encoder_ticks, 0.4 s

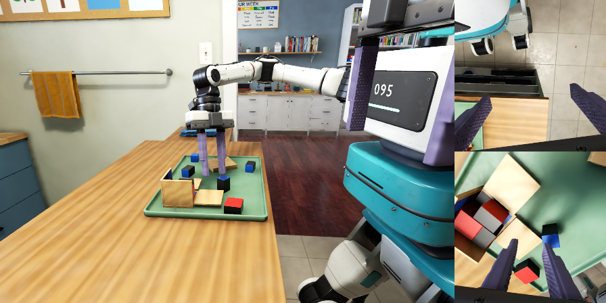R joints 104 48 -103 97 113 -75 -69, 474 -173 78, -4 29 -96, -91 -40 -9, 40. L joints 125 47 -75 123 -46 107 -93, 262 172 269, 0 0 -100, 0 100 0, 128. Torso joints 287. Base. Camera 493 442 350, -9 -94 -33, -100 10 -1
3234,2590,871,3150,3329,1194,1264,40,3467,2578,1194,3452,1525,3268,991,128,287,0,0,2048

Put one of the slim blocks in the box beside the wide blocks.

3268,2550,845,3234,3255,1144,1256,40,3466,2579,1194,3454,1523,3267,991,128,288,0,0,2048
